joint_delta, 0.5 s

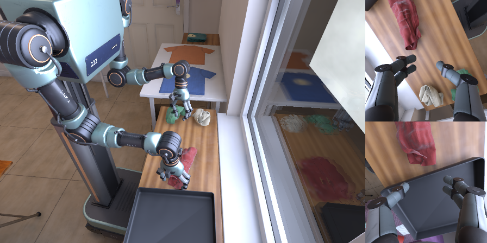R joints -2 -10 98 -7 -94 5, 412 -167 107, 3 7 -100, 99 -11 2, 69, tips 0 -44 145, 12 43 147, -12 43 147. L joints -12 -6 120 9 -105 -24, 360 160 181, 6 -25 -97, -90 41 -16, 40, tips 0 29 145, 12 -28 146, -12 -28 147. Torso joints 826. Base. Camera 550 -618 846, -17 73 -66, 97 24 1

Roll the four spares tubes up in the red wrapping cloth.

R516504484496481556501t500500500i500500500m500500500 L509501494494484512501t500500500i500500500m500500500 B500500500
